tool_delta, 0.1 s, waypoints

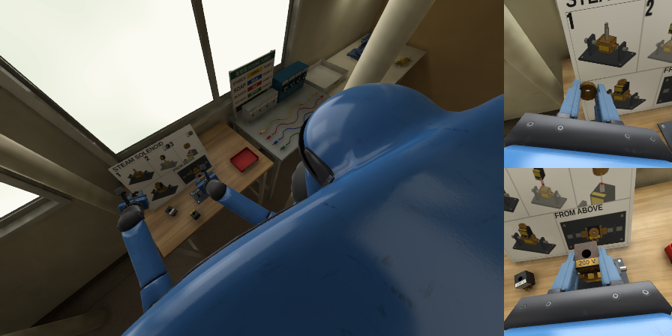R -258 756 402, -56 58 59, 72 0 69, 35. L -533 727 297, -49 55 68, 87 23 44, 27. Base. Camera 906, 0 85 52, 100 0 0

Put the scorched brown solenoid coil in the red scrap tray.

R504501497499500501465 L500501499500500500473 B500500500
